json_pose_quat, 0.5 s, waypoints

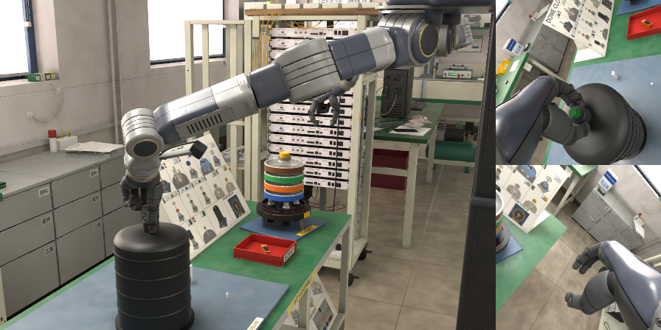R 444 -412 297, 0 0 -100, 99 14 0, 40, tips 14 19 124, 24 74 126, 7 75 126, -10 40 66, -22 39 60. L 506 509 227, 0 0 -100, -64 77 0, 24, tips 15 -27 124, 24 -67 125, 7 -67 125, -9 -40 63, -21 -39 57. Base. Camera -111 1341 611, 42 -87 -25, -90 -44 0
{"right": {"position": [0.444, -0.412, 0.297], "rotation": [0.001, -0.655, -0.756, 0.001], "gripper": 0.040, "thumb": [0.014, 0.019, 0.124], "index": [0.024, 0.074, 0.126], "middle": [0.007, 0.075, 0.126], "ring": [-0.010, 0.040, 0.066], "little": [-0.022, 0.039, 0.060]}, "left": {"position": [0.506, 0.509, 0.227], "rotation": [0.000, -0.339, 0.941, 0.002], "gripper": 0.024, "thumb": [0.015, -0.027, 0.124], "index": [0.024, -0.067, 0.125], "middle": [0.007, -0.067, 0.125], "ring": [-0.009, -0.040, 0.063], "little": [-0.021, -0.039, 0.057]}, "base": [0.000, 0.000, 0.000]}

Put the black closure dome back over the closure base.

{"right": {"gripper": 0.041, "thumb": [0.015, 0.019, 0.124], "index": [0.024, 0.075, 0.126], "middle": [0.007, 0.075, 0.125], "little": [-0.021, 0.039, 0.060]}, "left": {"position": [0.506, 0.510, 0.244], "rotation": [0.000, -0.337, 0.942, 0.002], "gripper": 0.010, "thumb": [0.017, -0.048, 0.118], "index": [0.022, -0.055, 0.122], "middle": [0.006, -0.057, 0.121], "ring": [-0.009, -0.040, 0.059], "little": [-0.021, -0.040, 0.053]}}
